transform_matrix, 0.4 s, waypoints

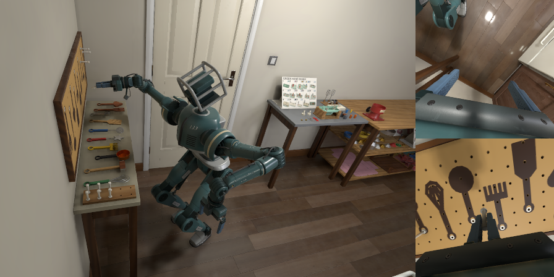R 443 -402 366, 92 -37 -13, 37 93 0, 11. L 317 471 57, 0 0 -100, 0 100 0, 110. Base. Camera 907 923 961, -61 -58 -54, -75 64 15
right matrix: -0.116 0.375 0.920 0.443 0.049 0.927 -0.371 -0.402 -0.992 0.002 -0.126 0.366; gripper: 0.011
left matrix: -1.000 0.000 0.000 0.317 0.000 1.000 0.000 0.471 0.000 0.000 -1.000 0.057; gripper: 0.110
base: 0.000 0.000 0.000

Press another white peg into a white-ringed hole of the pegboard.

right matrix: 0.204 0.371 0.906 0.402 -0.079 0.929 -0.362 -0.535 -0.976 0.003 0.218 0.450; gripper: 0.000
left matrix: -1.000 0.001 0.000 0.317 0.001 1.000 0.001 0.471 0.000 0.001 -1.000 0.058
